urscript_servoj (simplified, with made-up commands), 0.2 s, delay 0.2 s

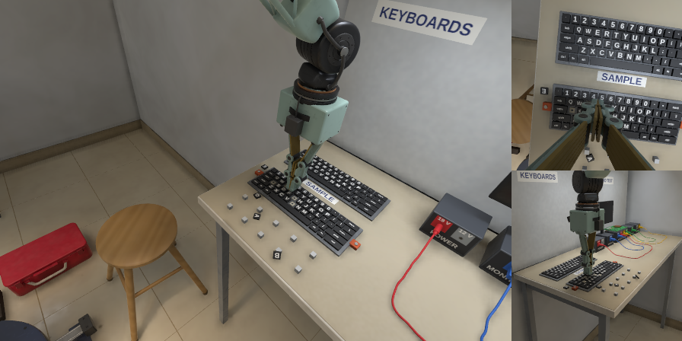R joints 22 63 67 0 50 -22, 947 -366 39, 0 0 -100, 0 -100 0, 0. Torso joints 210. Base. Camera 506 -639 495, 56 52 -65, 73 -68 8
servoj([0.3803, 1.0960, 1.1751, 0.0005, 0.8705, -0.3812])
rq_move(255)
set_torso([0.210])
set_base([0.000, 0.000, 0.0000])

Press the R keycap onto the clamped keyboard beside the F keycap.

servoj([0.3803, 1.1247, 1.1646, 0.0005, 0.8544, -0.3813])
set_base([0.000, 0.000, -0.0002])
